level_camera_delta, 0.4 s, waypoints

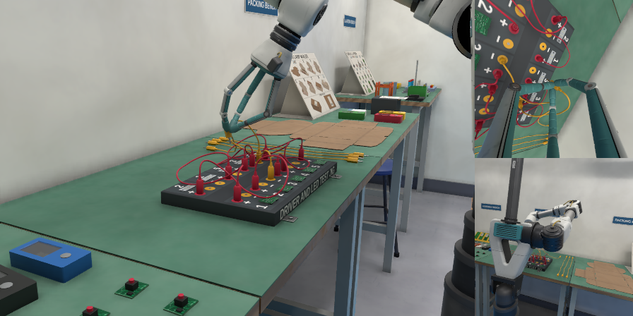R -13 173 946, -50 86 10, -74 -48 47, 2, tips 0 -4 197, 8 2 198, -10 2 198. Base. Camera 1102, 0 25 97, 100 -1 0

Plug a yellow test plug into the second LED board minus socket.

R472523406518498526498t500503499i489497496m511497496 B500501500
